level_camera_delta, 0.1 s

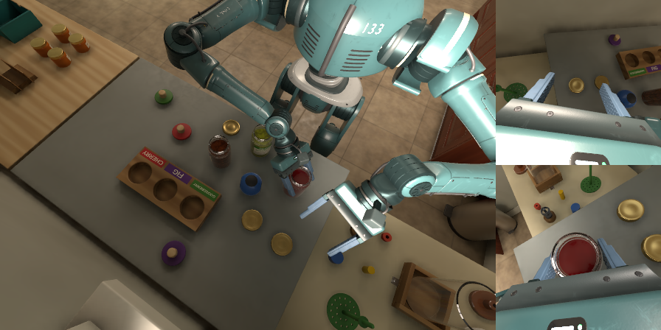R 186 636 212, 42 73 -55, -79 -1 -61, 70. L 180 513 59, -59 71 -39, -56 0 83, 86. Base. Camera 1571, 4 92 39, 100 -4 0

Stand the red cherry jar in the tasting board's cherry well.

R500500500500500500487 B500500500
